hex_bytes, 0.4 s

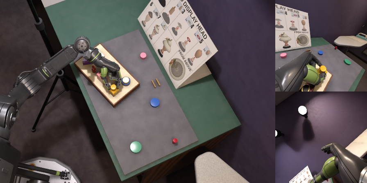R -113 1076 -39, 31 3 95, 92 -28 -28, 96, tips 15 -12 123, 21 106 124, 4 106 125, -13 107 122, -28 104 102. L -61 1388 562, 12 64 -76, -99 1 -14, 8, tips 15 -32 124, 15 -65 124, 7 -45 63, -10 -42 56, -22 -42 51. Base. Camera 1486, 3 93 36, 100 -3 0

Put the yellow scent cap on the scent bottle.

8027FE8048008008000008008008008008008008008008008008008008008008008197FE7F1800800800E177F58EA83E7E771983E800800800800800800800800800800800800
